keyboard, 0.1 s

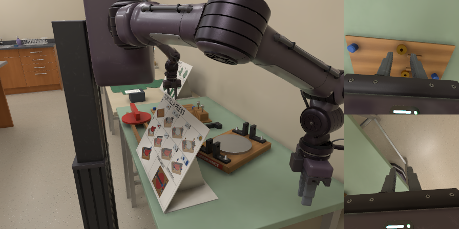R 321 427 507, -1 100 0, -19 0 -98, 22. L -11 503 1568, 0 100 0, 95 0 30, 35. Base. Camera 1396, -1 37 93, 100 2 0

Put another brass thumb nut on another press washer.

L> f4
